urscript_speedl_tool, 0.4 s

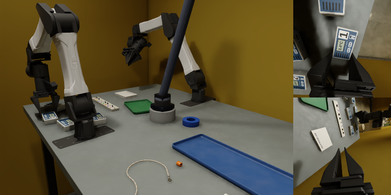R -96 180 1306, -54 60 -59, -53 -79 -31, 14. L -390 323 918, 6 99 -12, -86 0 -50, 50. Camera 346, 0 27 96, 100 1 0

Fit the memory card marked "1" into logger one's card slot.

speedl(in_tool([-0.001, 0.001, 0.000, 0.00, 0.00, 0.00]), a=5) # right
rq_move(207) # right
speedl(in_tool([0.005, -0.001, 0.002, 0.00, 0.02, 0.00]), a=5) # left
rq_move(121) # left
